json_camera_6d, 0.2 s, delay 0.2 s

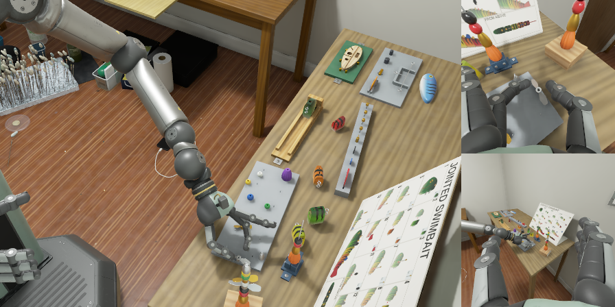R -327 121 765, 93 -21 31, 37 59 -72, 126, tips 0 -75 145, 23 74 147, 0 74 147, -23 74 147. L 16 229 1165, 49 87 -6, -84 46 -29, 25, tips 0 22 145, 23 -101 131, 0 -20 146, -23 -102 129. Base. Camera 1075, 3 -66 -75
{"right": {"position": [-0.327, 0.121, 0.765], "rotation": [0.036, -0.781, -0.624, 0.371, 0.590, -0.717], "gripper": 0.126, "thumb": [0.000, -0.075, 0.145], "index": [0.023, 0.074, 0.147], "middle": [0.000, 0.074, 0.147], "ring": [-0.023, 0.074, 0.147]}, "left": {"position": [0.016, 0.229, 1.165], "rotation": [0.228, -0.190, -0.955, -0.841, 0.456, -0.291], "gripper": 0.025, "thumb": [0.000, 0.022, 0.145], "index": [0.023, -0.101, 0.131], "middle": [0.000, -0.020, 0.146], "ring": [-0.023, -0.102, 0.129]}, "base": [0.000, 0.000, 0.000]}

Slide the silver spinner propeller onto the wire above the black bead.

{"right": {"position": [-0.327, 0.121, 0.765], "rotation": [0.035, -0.781, -0.624, 0.371, 0.590, -0.717], "gripper": 0.126, "thumb": [0.000, -0.075, 0.145], "index": [0.023, 0.074, 0.147], "middle": [0.000, 0.074, 0.147], "ring": [-0.023, 0.074, 0.147]}, "left": {"position": [0.017, 0.240, 1.177], "rotation": [0.229, -0.189, -0.955, -0.841, 0.456, -0.292], "gripper": 0.025, "thumb": [0.000, 0.023, 0.145], "index": [0.023, -0.104, 0.128], "middle": [0.000, -0.020, 0.146], "ring": [-0.023, -0.103, 0.128]}, "base": [0.000, 0.000, 0.000]}
